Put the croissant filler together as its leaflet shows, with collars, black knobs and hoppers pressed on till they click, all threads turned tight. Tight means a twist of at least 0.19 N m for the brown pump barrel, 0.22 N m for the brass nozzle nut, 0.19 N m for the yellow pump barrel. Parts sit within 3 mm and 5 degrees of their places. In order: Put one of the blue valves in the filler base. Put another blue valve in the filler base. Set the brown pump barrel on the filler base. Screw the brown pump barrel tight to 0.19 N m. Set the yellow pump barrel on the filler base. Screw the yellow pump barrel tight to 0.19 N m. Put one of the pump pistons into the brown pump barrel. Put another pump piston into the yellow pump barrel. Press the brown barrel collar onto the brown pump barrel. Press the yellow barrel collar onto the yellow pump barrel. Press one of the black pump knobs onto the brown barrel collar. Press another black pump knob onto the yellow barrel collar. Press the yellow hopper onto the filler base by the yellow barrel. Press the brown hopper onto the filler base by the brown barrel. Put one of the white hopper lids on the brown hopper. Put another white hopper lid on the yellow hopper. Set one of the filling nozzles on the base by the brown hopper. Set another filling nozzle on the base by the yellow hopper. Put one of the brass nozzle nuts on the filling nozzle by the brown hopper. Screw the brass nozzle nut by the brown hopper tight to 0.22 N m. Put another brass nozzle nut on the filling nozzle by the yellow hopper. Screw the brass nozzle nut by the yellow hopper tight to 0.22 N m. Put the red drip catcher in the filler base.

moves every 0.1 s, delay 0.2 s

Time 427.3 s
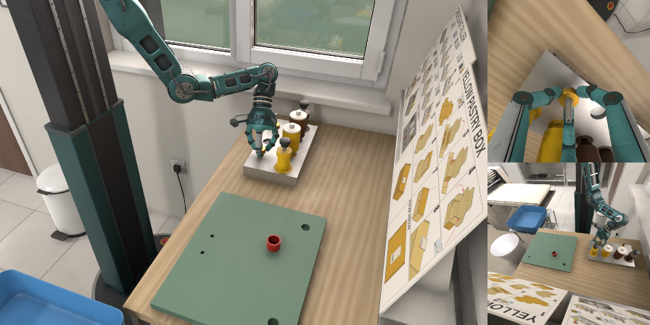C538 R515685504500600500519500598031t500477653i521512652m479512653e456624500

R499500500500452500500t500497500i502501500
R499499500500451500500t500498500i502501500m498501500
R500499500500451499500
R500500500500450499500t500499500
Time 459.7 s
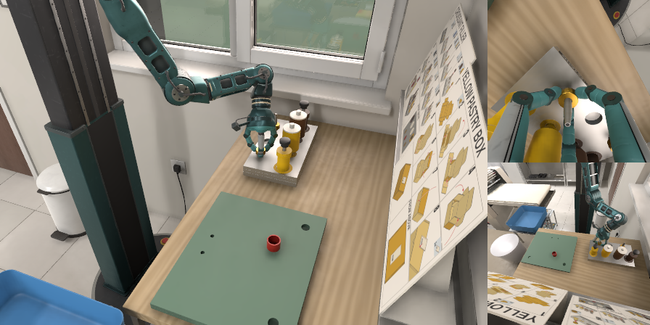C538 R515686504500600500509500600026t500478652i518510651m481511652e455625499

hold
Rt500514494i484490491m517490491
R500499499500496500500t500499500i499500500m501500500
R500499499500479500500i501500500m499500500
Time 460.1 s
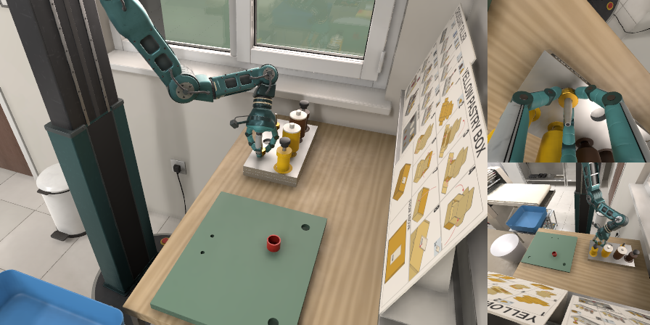C538 R515686504500600500519500598026t500478652i518510651m481511652e457624500

R500499499500461500500t500499500i501501500m499501500
R499500500500452500500t500499500m498501500
R499500500501451499500t500498499i501500499
R499500500501451499500t500497499i501501499m498501499
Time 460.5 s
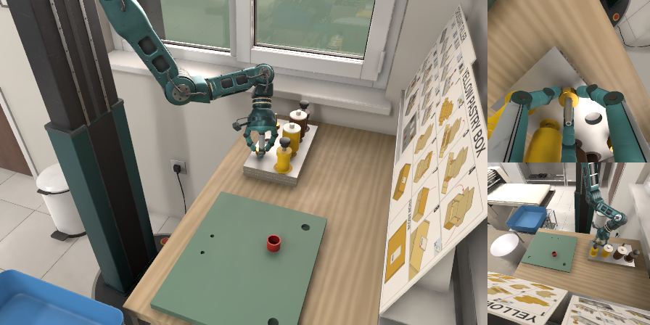C538 R516686504499600500492500600031t500476652i521512652m479512652e453626499

R500500500500451499500t500498500
R500500500500450500500m499500500
R500500499500450500500i501501501
R500500499500450499500i502501501m499500501
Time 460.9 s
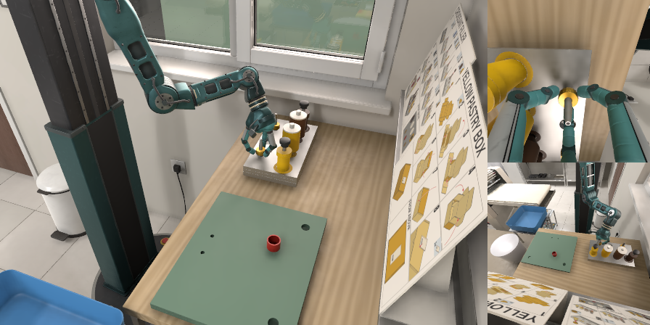C538 R515686504500600500429499570035t500473652i522512651m477513652e441630494

R500500499500454499500t500499500
R500499499500470499500
hold
hold
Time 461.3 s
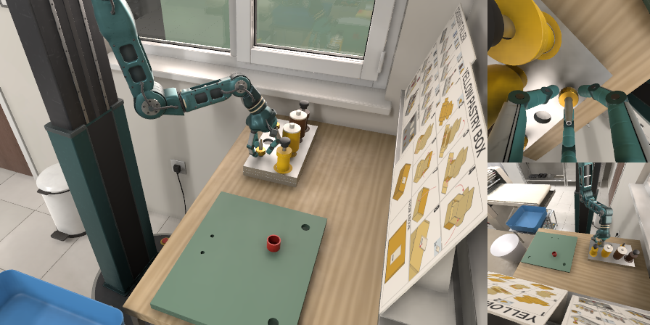C538 R515686504500600500400500502038t500473652i523513652m477514652e433632490

R500501500
Rt500502500i498499500m502499500
Rt500505500i496498500m504498500
R500500500m504497500
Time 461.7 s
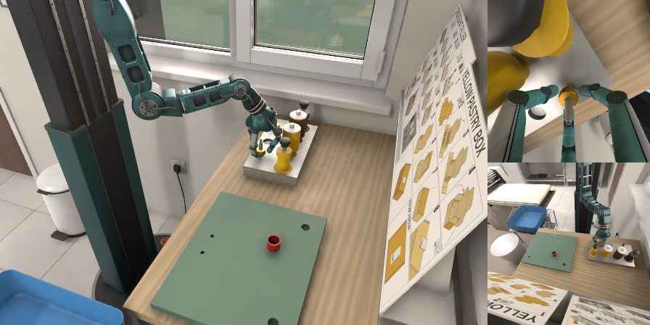C538 R515686504500600500400500498038t500472652i523514652m476514652e433632490

Rt500505500i496498500m504497500
R500500500500504500500t500499500i496498500m501500500
R500500500500521501500t500505498i494496497m507496497
R499501500500538501500t500516493i481489490m520488489
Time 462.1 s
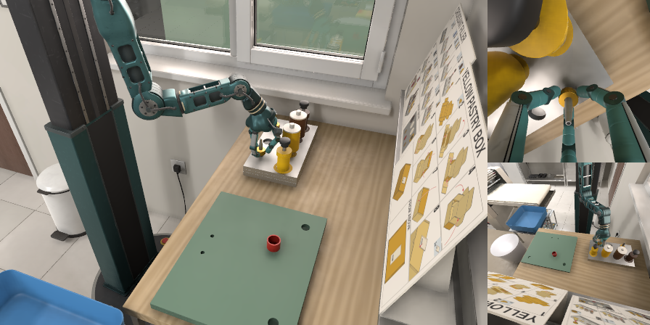C538 R515686504500600500400500498031t500476653i520512652m479512653e433632490

R500500501500547500500t500526486i472484480m531482479
R500500501500549500500t500528485i470482478m532481477
R501500500499550500500
R500499500499550500500i471483479
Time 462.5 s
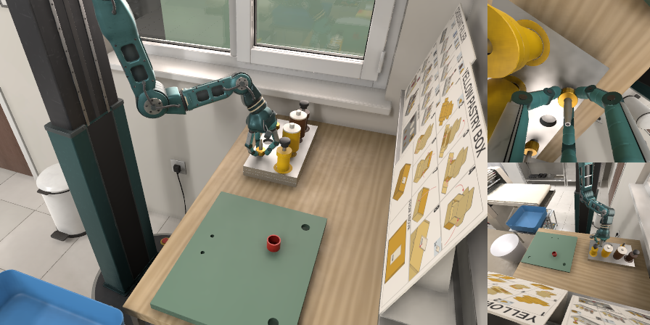C538 R515686504499600501413499549027t500477652i518510651m481511652e438631493

R500499500500550500500t500526486
R501499500500549500500
R501499500500549500500
R500499499500546500500
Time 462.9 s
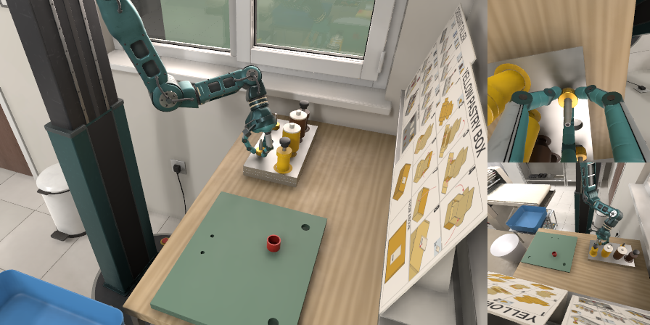C538 R515686504500600500459500591026t500478652i518510651m481511652e446628497

R500499499500530501500
hold
hold
R500499499500500500500
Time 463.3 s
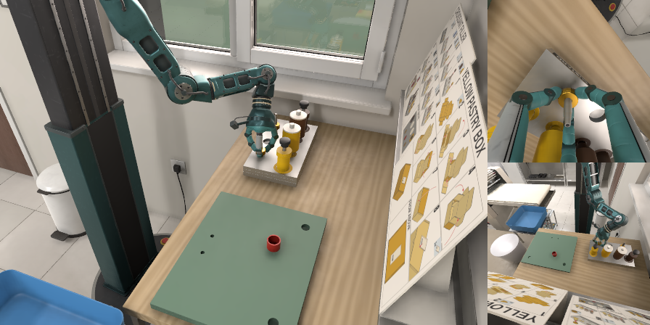C538 R515686504500600500518500598026t500478652i518510651m481511652e456624500

hold
hold
Rt500520490i477486486m525485485
R500499499501496500500t500507497i492495496m509494496
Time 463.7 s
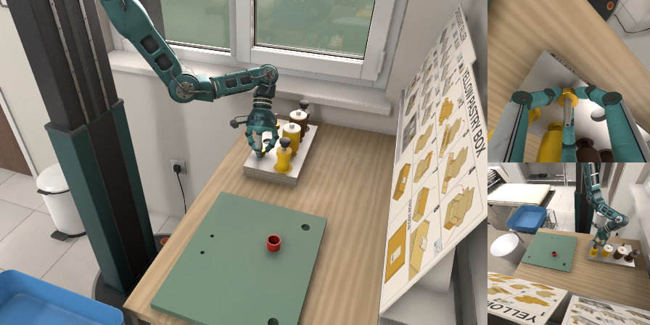C538 R515686504500600500520500598026t500478652i518510651m481511652e457624500

R500499499501479500500t500499500i501500500m499500500
R500499499500461500500t500499500
R500499499500452499500t500498500i501500500m499501500
R499500500500451499500t500498500i501500500m499501500
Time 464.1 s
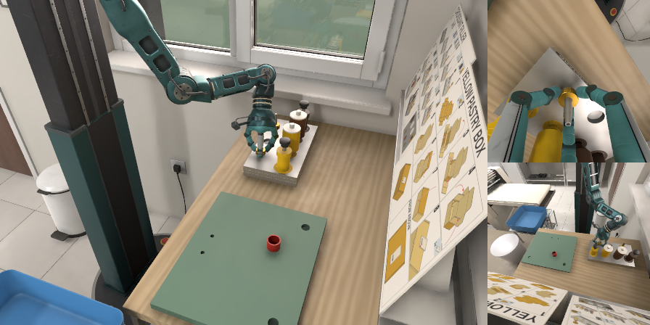C538 R516686504499600500492500600031t500476652i520512652m480512652e452626499

R499500500500450500500t500498499i501500499m498501499
R500500500500450500500t500499500
R500500500500451500500i501501500m498501500
R499501500501451500500
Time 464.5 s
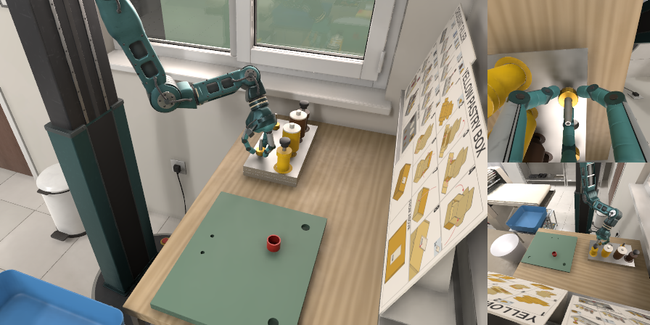C538 R515686504499600500428499570034t500474651i521512651m478513652e441630494

R499500499501450500500i501501500
R500500499500453499500t500499500i502501500
R501500499500471498500
R501500499500489499500
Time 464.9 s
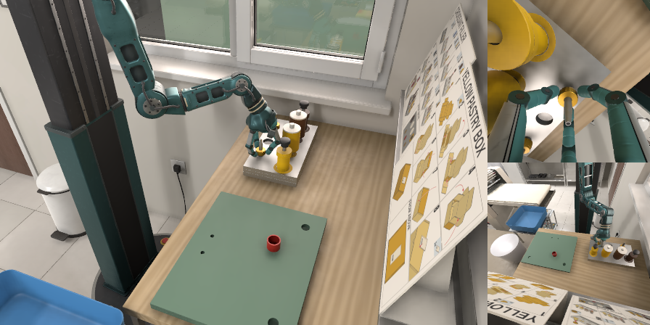C538 R515686504499600500401499515036t500474652i522513652m477513652e435631491

Ri501500501
R500500500t500499501
Rt500502501i499499501m502499501
Rt500504500i496498500m504498500
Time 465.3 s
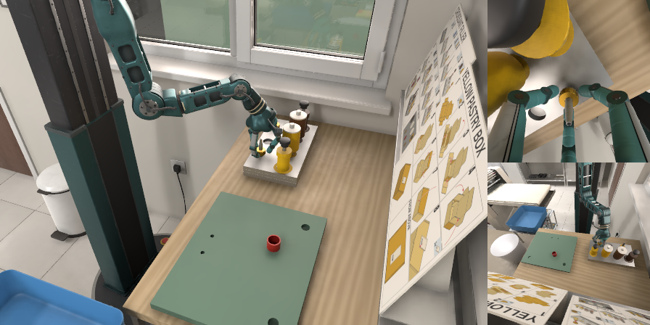C538 R516686504500600500400500498038t500473652i524514652m477513652e433632490

Rt500505500i495497500
Rt500506500i495497500m505497500
R500500500500504500500t500501500i496497500m501500500
R499500500500521501500t500505498i493496497m507496497
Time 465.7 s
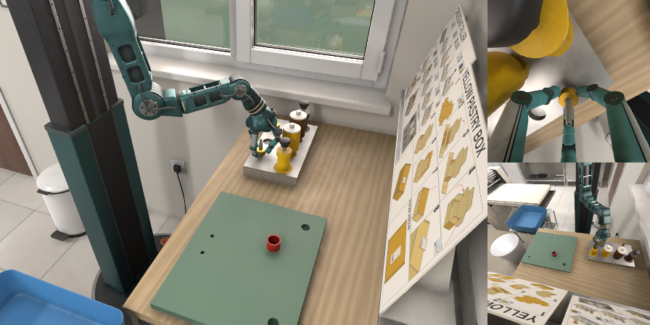C538 R515686504500600500400500498031t500476653i520512653m479512653e433632490

R499501500500538501500t500516492i481489489m520489489
R500500501500547500500t500526486i471483479m530482479
R500500501500549500500t500528484i469482477m533481476
R500499500500550500500m532481477
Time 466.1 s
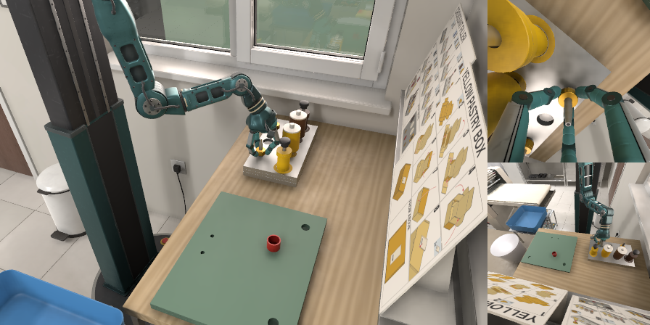C538 R515686504499600500409499541027t500477652i518510652m481511652e436631492

R500499500499550500500t500527485
R500499500499550500500
R500499500500549500500
R500499500500549500500
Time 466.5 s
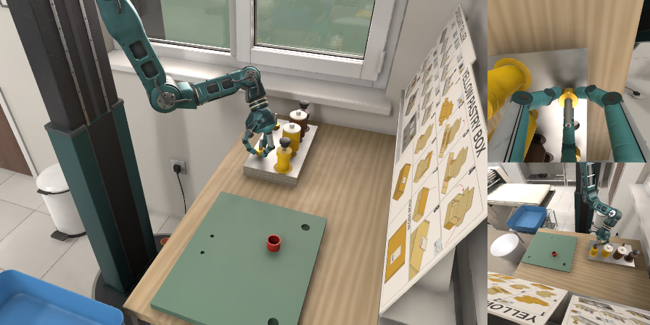C538 R515687504500600500450500587026t500478652i518510652m481511652e443629496

R500499500500547501500
R500499500500530501500
hold
hold
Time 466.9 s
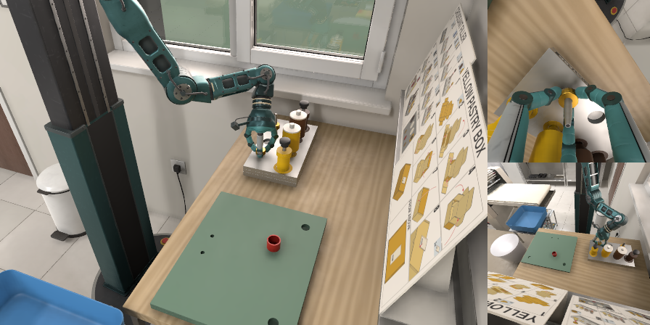C538 R515687504500600500515500599026t500478652i518510652m481511652e455625499

R500499499500500500500
hold
Rt500520490i476486485m525485485
Rt500507497i491495496m509495496
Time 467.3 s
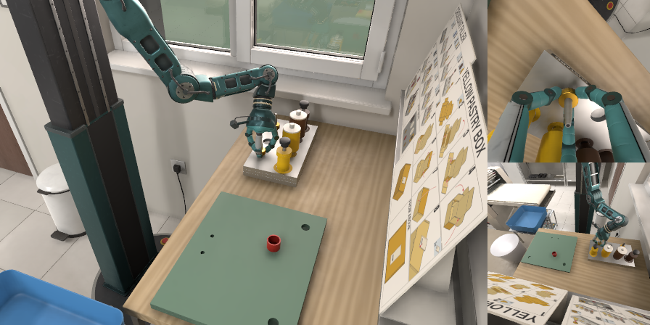C538 R515687504500600500519500598026t500478652i518510652m481511652e457624500

R500499500500496500500t500499500i501500500m499500500
R500499500500480500500t500499500
R500499500500462500500t500499500i501501500m499501500
R499500500500452500500t500498500i501501500m498501500
R499500500500450499500t500498499i501501499
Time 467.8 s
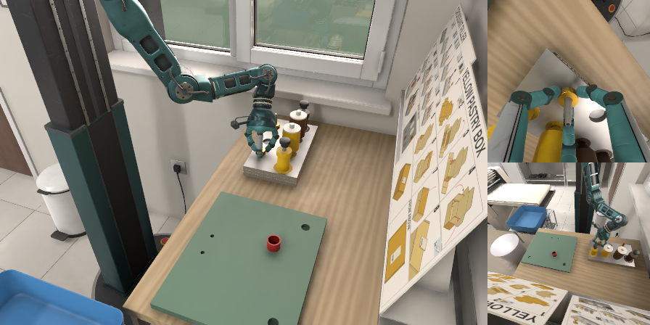C538 R516686504499600500501500600031t500476652i520512652m480512652e453626499

R499500500500450499500t500498499
R499500499500451500500t500499500i502501500m498501500
R500500499500451500500
R500500499501450500500t500499501i502501501
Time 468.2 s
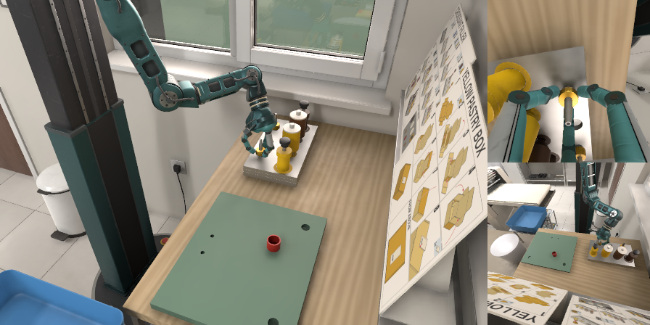C538 R515686504500600500435500576035t500474651i522512652m478513652e441630494

R500500500501450500500m499501500
R500500499500454499500
R501500499500471498500
R500500499
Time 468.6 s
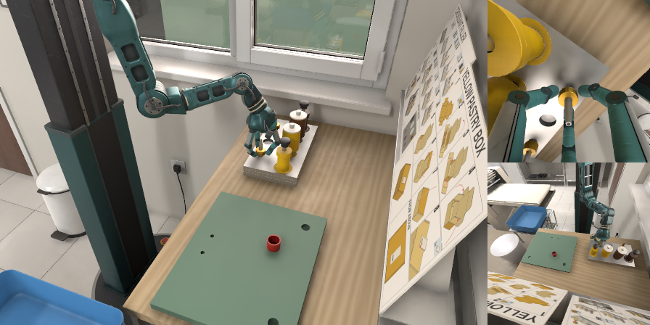C538 R515686504499600501403499523037t500473652i523513652m477513652e435631491

R500500500500498500500
hold
hold
Rt500503500i498499500m502499500
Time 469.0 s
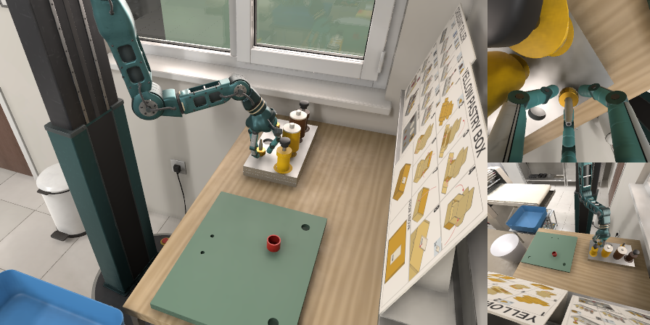C538 R515686504500600500400500497038t500473652i523514652m476514652e433632490

Rt500505500i496498500m504498500
R500500500500501500500t500505500
R500500500500504500500t500505500i496497500m504498500
R499500500500519501500t500499500i498499500m504498500
R499500500500535501500t500506498i492496497m507496497
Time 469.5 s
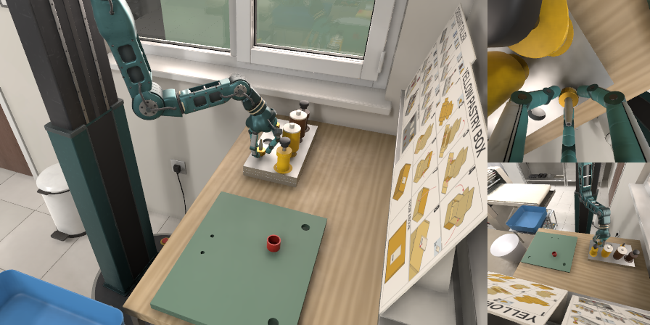C538 R516686504500600500400500499031t500476653i521512653m479512652e433632490

R500500500500544500500t500519491i479488488m521488488
R500500500499546500500t500530483i467481476m532481476
R500499500499546500500t500530483i467481476m533481476
R500499500500546500500t500524488i475485483m526485483
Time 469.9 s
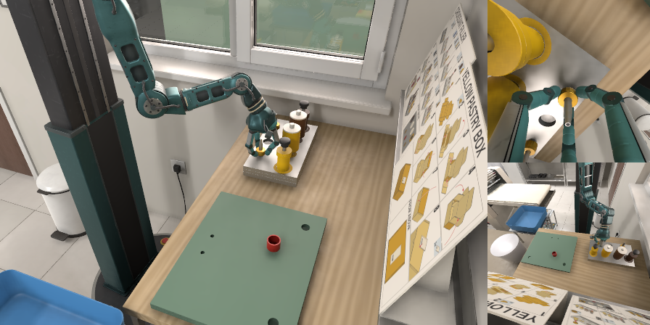C538 R515686504499600501408499539028t500477653i519511652m481511652e436631492

R500499500500547500500t500522489i476485484m525485484
R500499500500546500500m525485484
R500499500500546500500m525485484
R500499500500544500500m525485484
